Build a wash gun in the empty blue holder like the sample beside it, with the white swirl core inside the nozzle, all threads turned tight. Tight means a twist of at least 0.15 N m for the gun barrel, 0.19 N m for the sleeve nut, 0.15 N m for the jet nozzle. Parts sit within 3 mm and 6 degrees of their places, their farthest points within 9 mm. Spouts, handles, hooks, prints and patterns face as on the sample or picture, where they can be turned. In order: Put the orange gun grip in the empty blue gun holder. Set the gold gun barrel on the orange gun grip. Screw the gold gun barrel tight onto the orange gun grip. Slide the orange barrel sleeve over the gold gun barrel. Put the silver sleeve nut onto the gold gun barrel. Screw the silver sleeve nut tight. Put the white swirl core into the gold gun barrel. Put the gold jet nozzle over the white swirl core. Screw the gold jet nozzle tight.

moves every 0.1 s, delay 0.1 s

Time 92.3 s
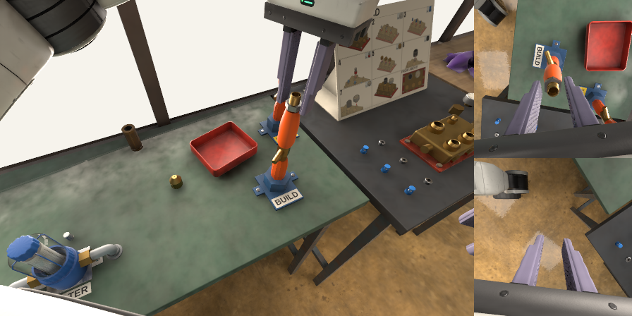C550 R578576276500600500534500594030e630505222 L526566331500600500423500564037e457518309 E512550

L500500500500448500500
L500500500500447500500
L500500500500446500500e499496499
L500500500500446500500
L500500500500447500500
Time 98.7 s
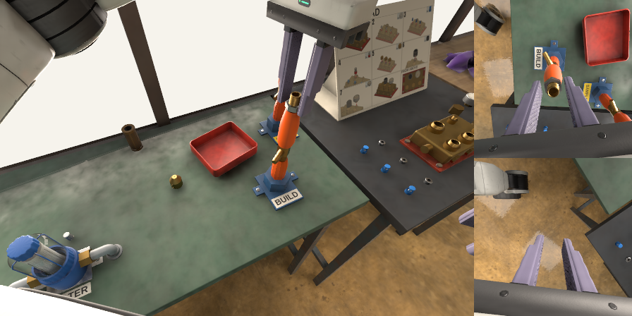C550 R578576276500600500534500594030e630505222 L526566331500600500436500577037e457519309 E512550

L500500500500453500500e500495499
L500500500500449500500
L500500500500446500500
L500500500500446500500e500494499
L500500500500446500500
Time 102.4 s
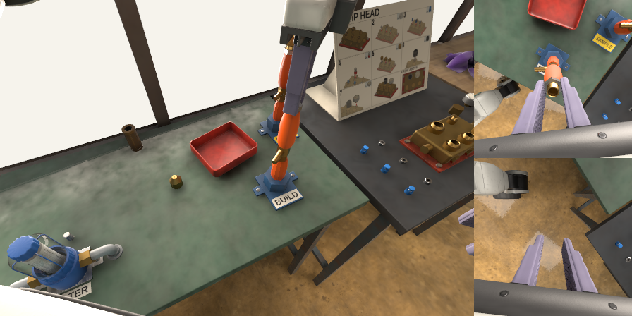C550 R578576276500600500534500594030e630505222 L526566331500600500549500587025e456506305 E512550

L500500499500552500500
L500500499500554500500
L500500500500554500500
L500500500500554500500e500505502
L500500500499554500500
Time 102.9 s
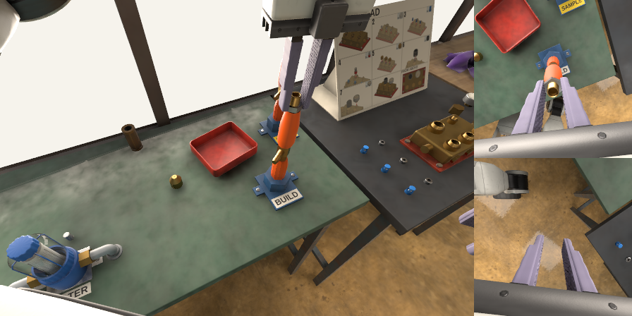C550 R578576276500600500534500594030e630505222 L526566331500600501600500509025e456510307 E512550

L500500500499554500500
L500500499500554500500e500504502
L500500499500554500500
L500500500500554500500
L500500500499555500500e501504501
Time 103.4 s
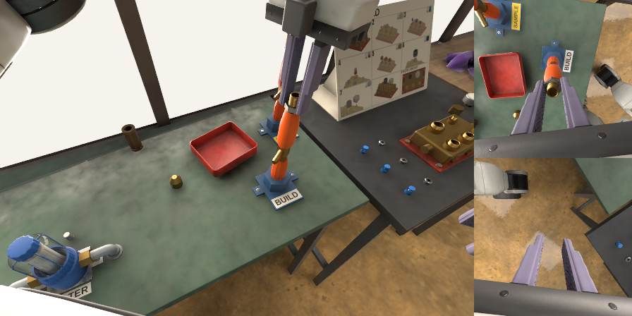C550 R578576276500600500534500594030e630505222 L526566331500600501558501419025e456513308 E512550

L500500500499555500500
L500500499500554500500
L500500499500554500500e501503501
L499500500500554500500
L499500500500554500500
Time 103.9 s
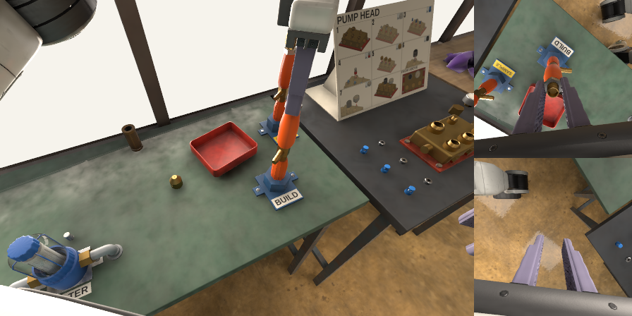C550 R578576276500600500534500594030e630505222 L526566331500600500459501409025e456515308 E512550

L499500500500554501500
L500500500500554501500e502500499
L500500500500555501500
L499500500500555500500
L499500500500554500500
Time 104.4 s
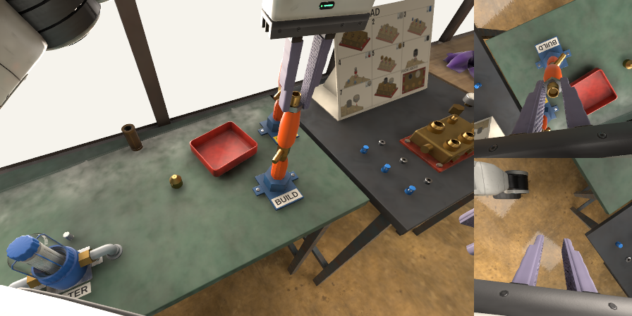C550 R578576276500600500534500594030e630505222 L526566331500600500401500490025e457517309 E512550

L500500500500553501500e503502500
L500500500500549501500
L500500500500542500512
L500500500500525500500
hold
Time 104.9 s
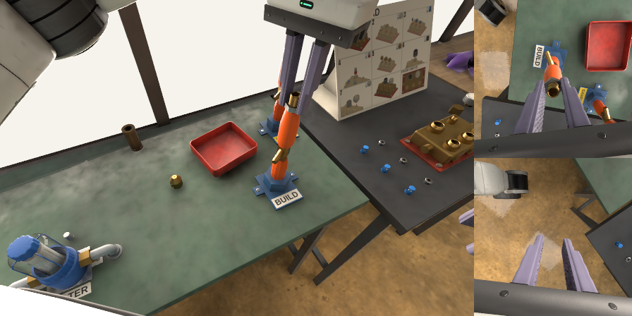C550 R578576276500600500534500594030e630505222 L526566331500600500433500575025e457520309 E512550

hold
hold
hold
L500500500500482500500e499496499
L500500500500463500500
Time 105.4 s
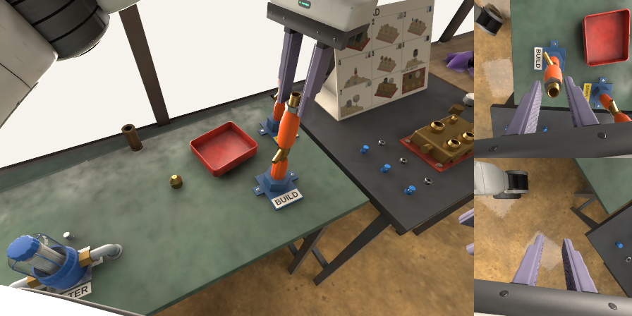C550 R578576276500600500534500594030e630505222 L526566331500600500436500577037e457520309 E512550

L500500500500453500500
L500500500500449500500e498495499
L500500500500446500500
L500500500500446500500
L500500500500446500500
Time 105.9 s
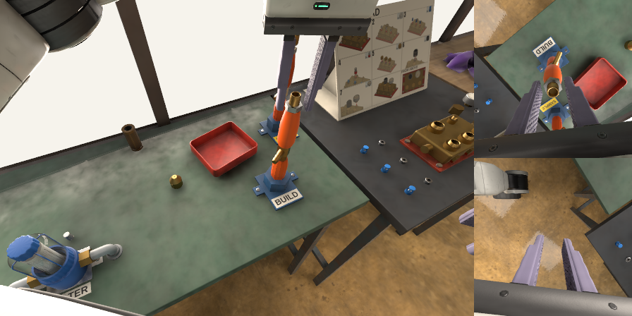C550 R578576276500600500534500594030e630505222 L526566331500600500400500493037e457517309 E512550

L500500500500446500500e499496499
L500500500500446500500
L500500500500446500500
L500500500500446500500e500494499
L500500500500445500500
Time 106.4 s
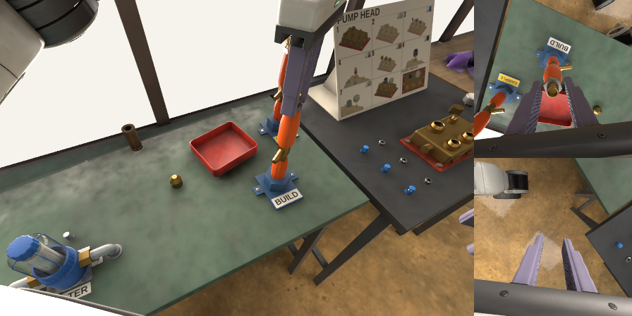C550 R578576276500600500534500594030e630505222 L526566331500600500456500410037e456516309 E512550

L499500500500445500500
L500500500500446500500e500495498
L500500500500446500500
L500500500500446500500
L500500500499446500500e500494498
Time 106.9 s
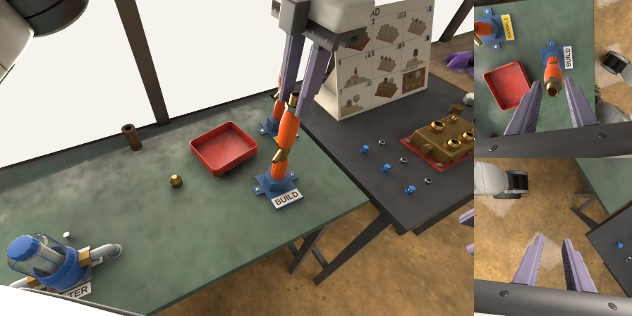C550 R578576276500600500534500594030e630505222 L526566331500600501555501417037e456513308 E512550

L500500500499446500500
L500499500500446500500
L500500500500446500500e499492497
L500500500500446500500
L500500500500446500500
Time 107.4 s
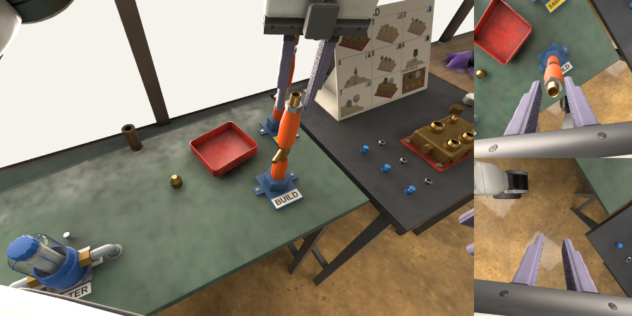C550 R578576276500600500534500594030e630505222 L526566331500600500600500506037e456510307 E512550

L500500500500446500500
L500500500500446500500e499493497
L500500500500451500500
L500500500501459500500
L500500500500476500500
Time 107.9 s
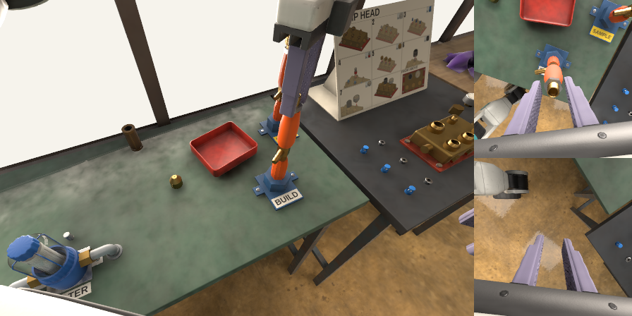C550 R578576276500600500534500594030e630505222 L526566331500600500551500586037e456507305 E512550

L500500500500492500500
hold
L500500500500500500481
hold
hold
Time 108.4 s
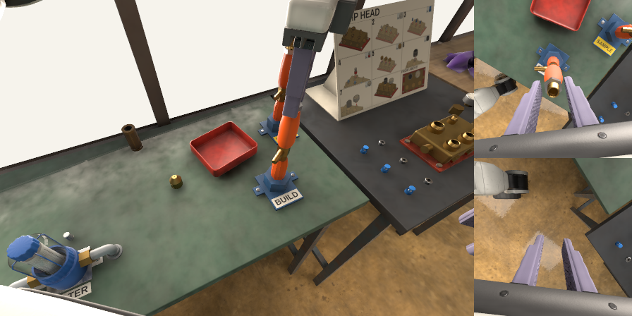C550 R578576276500600500534500594030e630505222 L526566331500600500538500593037e456506305 E512550

hold
hold
hold
L500500500500504500492
L500500500500522500500
L500500500500542500500e498503501
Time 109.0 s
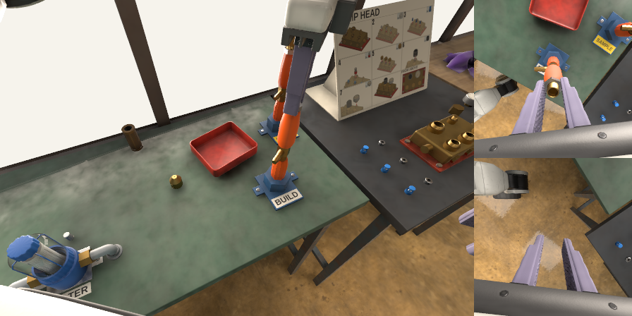C550 R578576276500600500534500594030e630505222 L526566331500600500544500590025e456506305 E512550

L500500500500550500500
L500500500500552500500
L500500500500552500500e500507503
L500500500500552500500
L500500500500552500500e500504502
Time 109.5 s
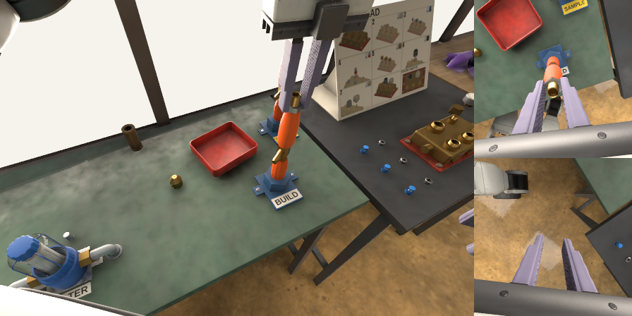C550 R578576276500600500534500594030e630505222 L526566331500600501599500515025e456510306 E512550

L500500500499552500500
L500500499499552500500
L500500499500552500500e500504501
L500500499500552500500
L500500500499552500500
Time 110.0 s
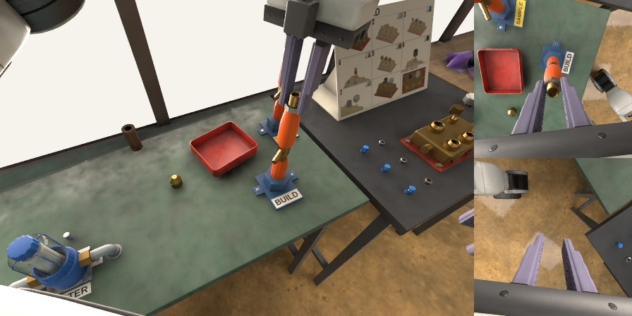C550 R578576276500600500534500594030e630505222 L526566331500600501566500425025e456512308 E512550

L500500500499552500500e501504501
L500500499500552500500
L499500499500552500500
L499500500500552500500
L500500500500552501500e501502500
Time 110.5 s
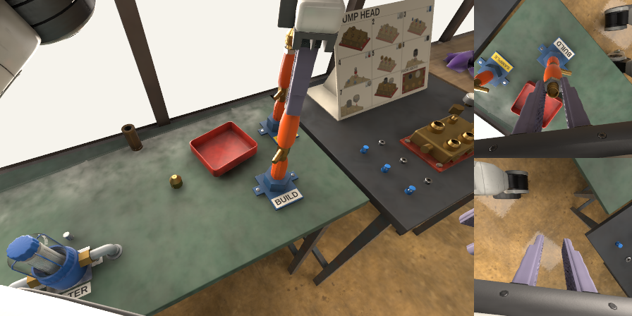C550 R578576276500600500534500594030e630505222 L526566331500600500472501404025e456515308 E512550

L500500500500552501500
L500500500500552501500
L499500500500551500500e502502501
L499500500500547500500
L500500500500542500500
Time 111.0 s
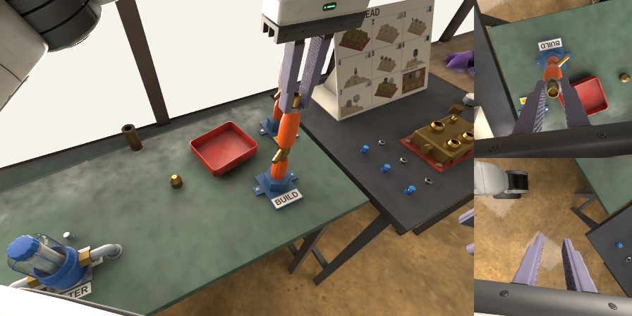C550 R578576276500600500534500594030e630505222 L526567331500600500405500470025e456517309 E512550

L500500500500538501500
L500500500500536500500e501500500
L500500500500532500500
L500500500500528500500
L500500499500523500500
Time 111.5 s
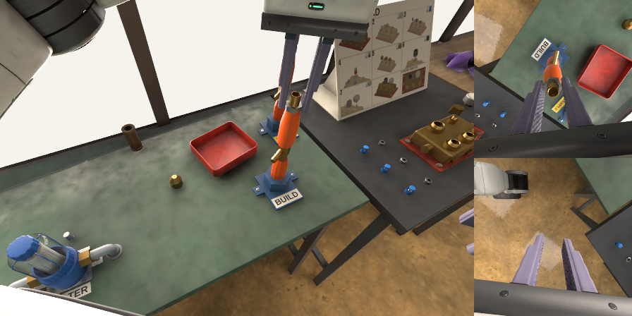C550 R578576276500600500534500594030e630505222 L526567331500600500406500533028e457518309 E512550

L500500500500517500500
L500500500500510500500
hold
hold
L500500500500501500513
hold
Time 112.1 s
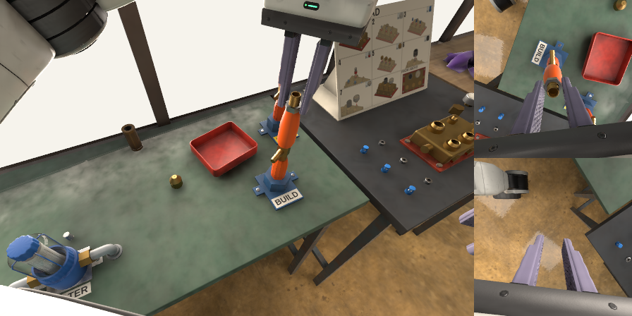C550 R578576276500600500534500594030e630505222 L526567331500600500414500551029e457519309 E512550

hold
hold
hold
hold
L500490500
L499479499500499500494e501482495
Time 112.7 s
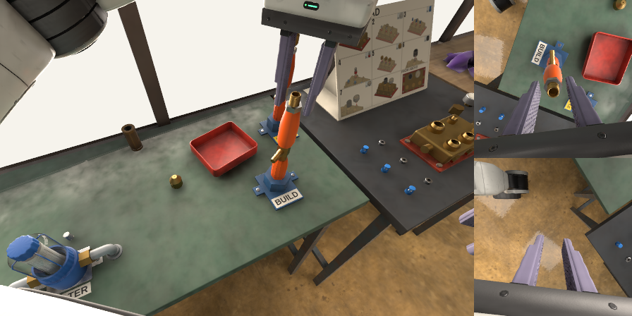C550 R578576276500600500534500594030e630505222 L526567331500600500414500552042e457519309 E512550

L495473496500495500500e496472492
L488473493500491500500e488473493
L474485488500487500500e468478496
L460500483500485500500e453488500
L453512484499485500500e447501502
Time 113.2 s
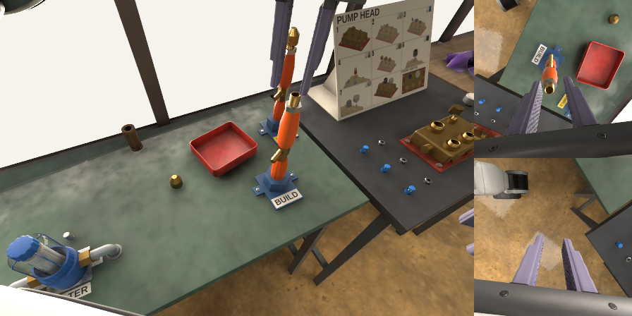C550 R578576276500600500534500594030e630505222 L520555327500600501409500540036e450507306 E512550

L451519488499486500500e447508501
L451523492499487500500e448512498
L451524495499488500500e451514495
L451525497499489501500e453515492
L451525498499489501500e454516488
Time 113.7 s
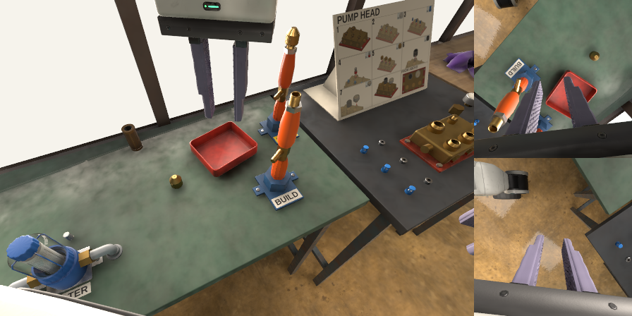C550 R578576276500600500534500594030e630505222 L494565321501600501401501515036e421511305 E512550

L452526499499490501500e456517485
L453526499500490501500
L454527496500490501500
L454528494500491500500
L454528493500491500500
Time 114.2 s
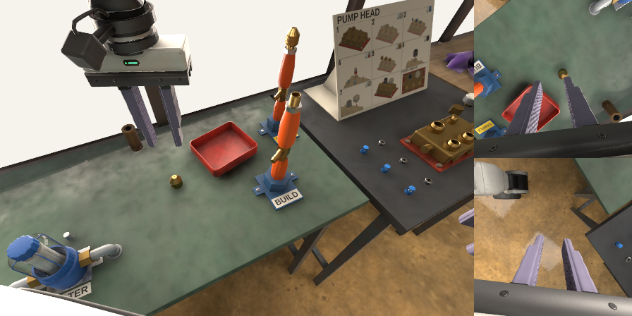C550 R578576276500600500534500594030e630506222 L467580320500600500400500495036e396521296 E512550

L455528490500491501500
L456528487500492501500
L457528485500492500500
L458529483499492500500
L459529481499493501500
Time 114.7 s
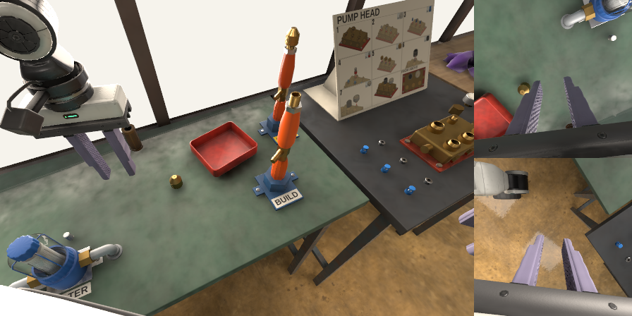C550 R578576276500600500534500594030e630506222 L442596313501600501402501478036e376532276 E512550

L459528479500493501500
L460527478500493500500
L461527477500493500500
L464525477500493501500
L472519482500495501500
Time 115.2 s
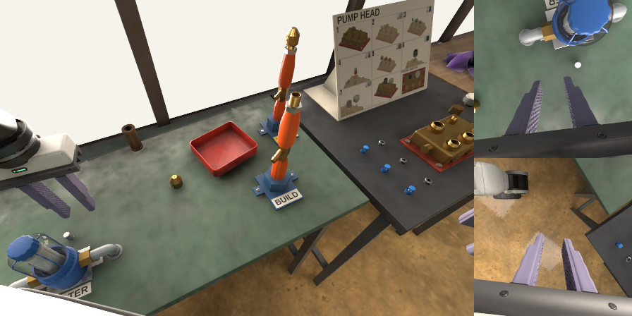C550 R578576276500600500534500594030e630505222 L419612302501600500406501465036e366538249 E512550

L481512488500497500500
L491506494500498500500
hold
hold
hold
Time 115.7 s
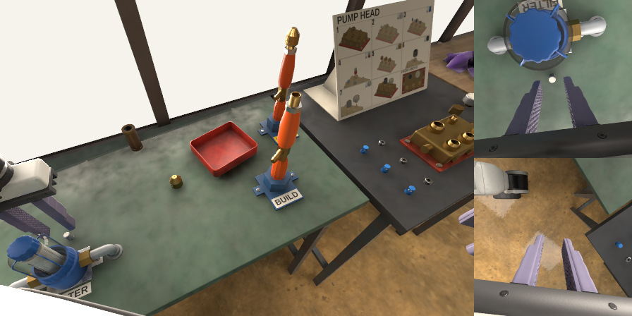C550 R578576276500600500534500594030e630505222 L410618296500600500409501459036e364539237 E512550

hold
L501508499e501503501
L502515498e501504503
L501516499
L500513499
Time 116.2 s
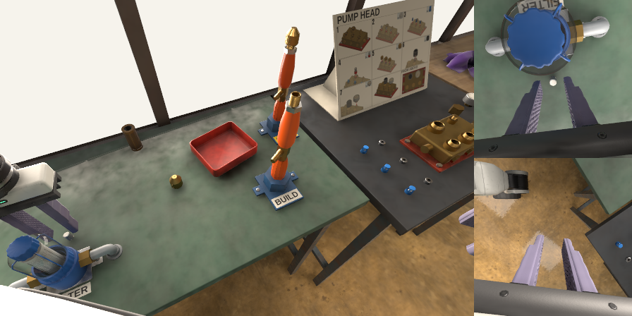C550 R578576276500600500534500594030e630505222 L411621295500600500409500459036e364539238 E512550

L500507499
hold
hold
L500500500500500500471
hold
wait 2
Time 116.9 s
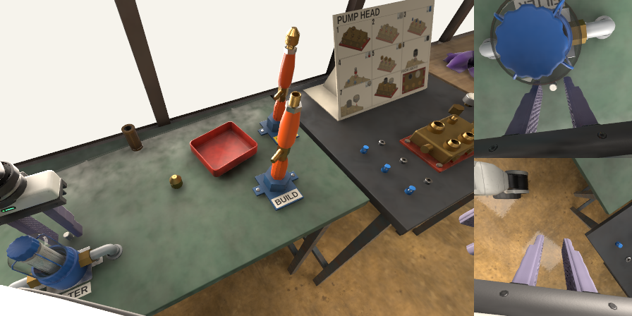C550 R578576276500600500534500594030e630505222 L411624295500600500409500459036e364539239 E512550

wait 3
L500500500500500500496
hold
hold
L500490501
L502478503
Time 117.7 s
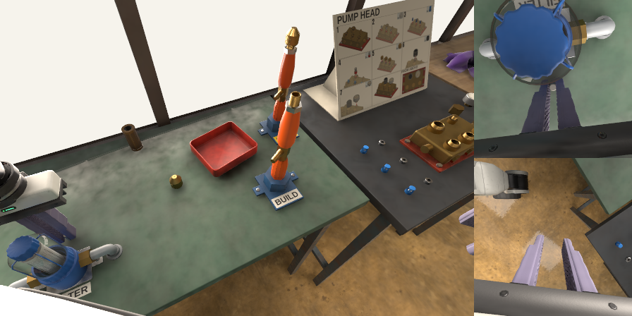C550 R578576276500600500534500594030e630505222 L411624295500600500409500459011e364539239 E512550

L511468510
L520463517
L529465522
L535469524
L539473523
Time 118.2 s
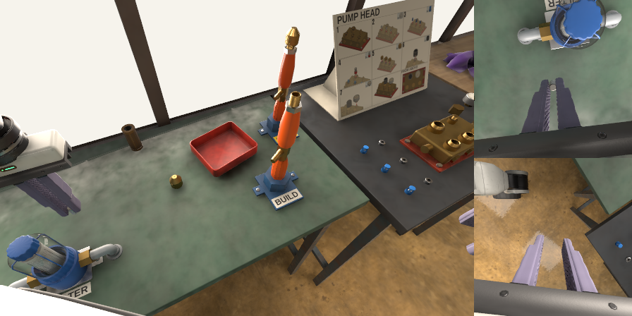C550 R578576276500600500534500594030e630505222 L421606303500600500409500459011e366538249 E512550

L542475521
L544476519e525484550
L545476518
L546476516
L547477513
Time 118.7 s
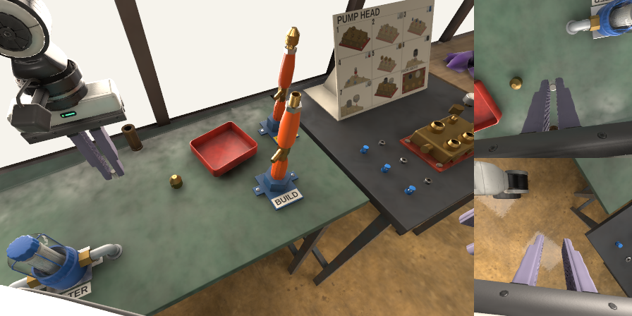C550 R578576276500600500534500594030e630505222 L445592314500600500409500459011e377531278 E512550

L547477512
L546476511
L547476510e540482528
L547476508e542480524
L547475507e543481520
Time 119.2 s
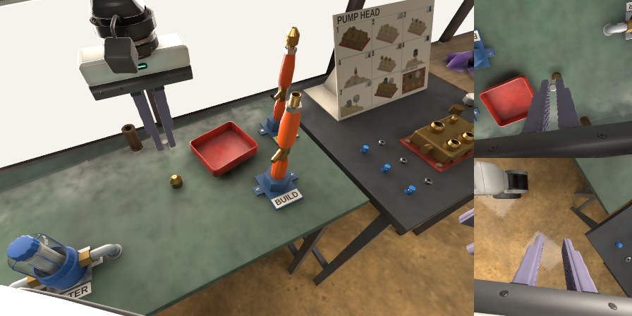C550 R578576276500600500534500594030e630505222 L471579321500600500409500459011e398522297 E512550

L546474508e544482516
L546474508
L546474507
L546474507
L546474507
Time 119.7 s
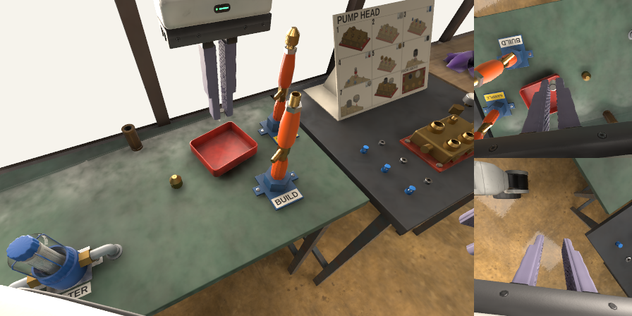C550 R578576276500600500534500594030e630505222 L497564325500600500409500459011e424512306 E512550

L547474508e551484498
L546476509e552484494
L542482509
L536491509
L523503507
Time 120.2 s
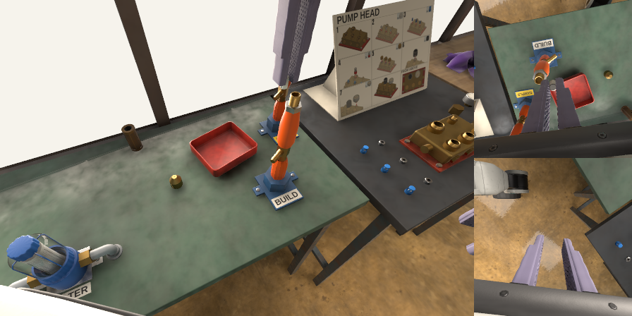C550 R578576276500600500534500594030e630505222 L522552329500600499409499459011e452505305 E512550

L510511504
L502509502
hold
hold
hold
L499502500
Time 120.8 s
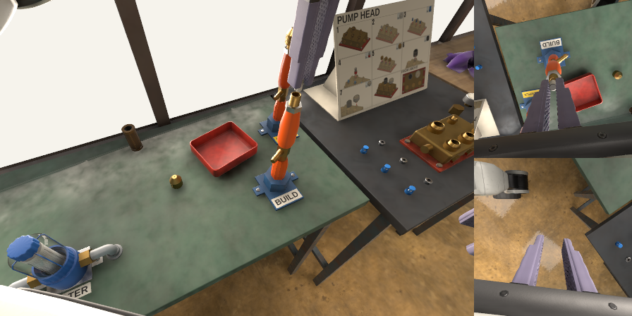C550 R578576276500600500534500594030e630505222 L527555331500600500409500459011e459506305 E512550

L499504500
L499505501
L499505501
L500505500
L500505500
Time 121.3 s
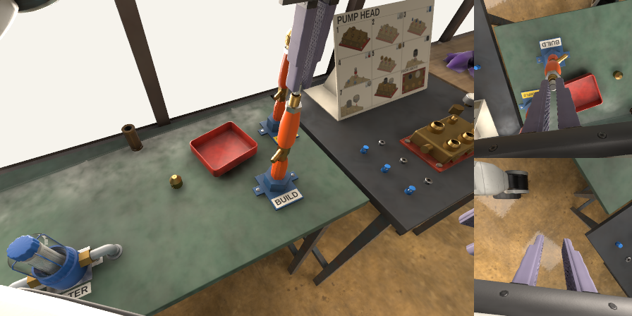C550 R578576276500600500534500594030e630505222 L526557331500600500409500459011e458507305 E512550

L500506500
L500506500
L500504500
hold
hold
